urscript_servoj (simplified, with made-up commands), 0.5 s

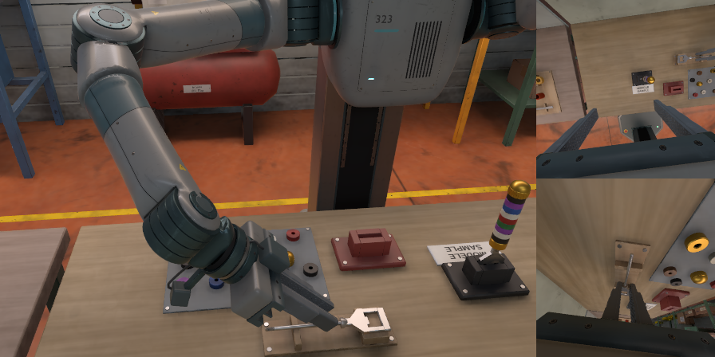R joints 103 55 -123 84 -31 56 -87, 644 -283 805, 2 70 -71, -100 2 0, 17. L joints 122 28 -89 97 -59 102 -108, 533 111 1103, 0 0 -100, 0 -100 0, 128. Torso joints 551. Camera 1049 -417 1333, -81 10 -57, 13 99 0
right: servoj([1.7901, 0.9528, -2.1385, 1.4725, -0.5414, 0.9796, -1.5142])
right: rq_move(221)
left: servoj([2.1339, 0.4924, -1.5530, 1.6904, -1.0376, 1.7818, -1.8810])
left: rq_move(0)
set_torso([0.551])

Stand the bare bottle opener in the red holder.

right: servoj([1.7478, 0.9481, -2.1282, 1.4582, -0.5415, 0.9642, -1.5387])
